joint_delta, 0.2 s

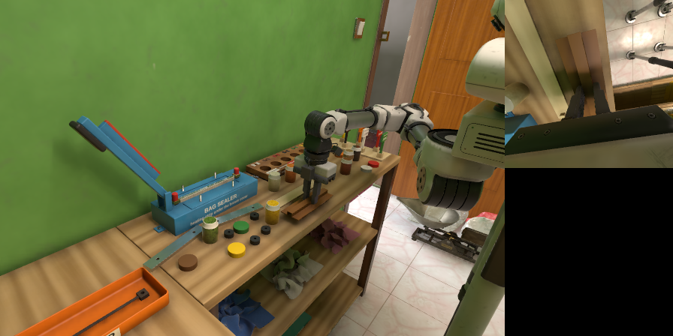R joints 63 96 -79 139 102 -93 -14, 552 37 37, 1 -1 -100, -100 -2 0, 18. Torso joints 511. Base. Camera 149 743 495, 61 -67 -42, -73 -68 4

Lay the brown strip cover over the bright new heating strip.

R499533568477571473493496 T501
